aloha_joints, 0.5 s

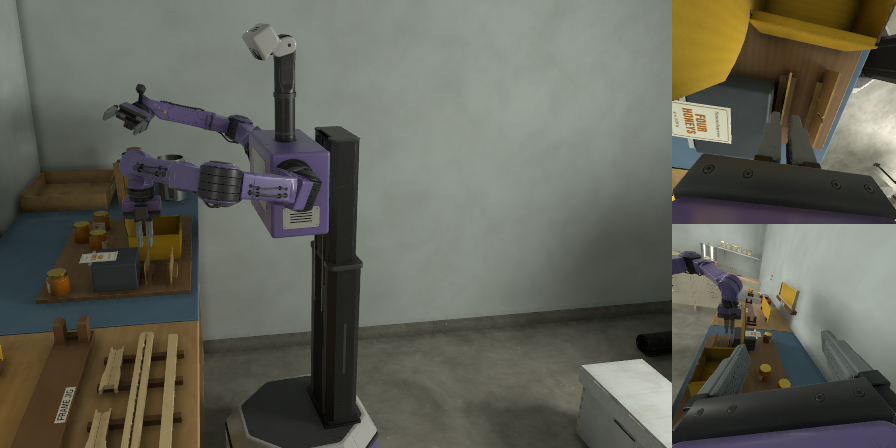R joints 139 89 56 95 10 -74 105, 509 -343 351, 40 91 -7, 84 -34 42, 94. L joints 111 40 75 107 74 101 -62, 467 119 114, 0 -1 -100, -99 10 0, 13. Torso joints 713. Base. Camera 463 1765 741, -29 -89 -34, -95 30 2
[1.940, 0.697, 1.308, 1.873, 1.294, 1.758, -1.089, 0.14, 2.430, 1.560, 0.974, 1.659, 0.174, -1.291, 1.827, 1.00, 0.713, 0.000, 0.000, 0.000]

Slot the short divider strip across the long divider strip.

[1.885, 0.695, 1.279, 1.881, 1.263, 1.699, -1.055, 0.14, 2.430, 1.560, 0.974, 1.659, 0.174, -1.292, 1.827, 1.00, 0.713, 0.000, 0.000, 0.000]
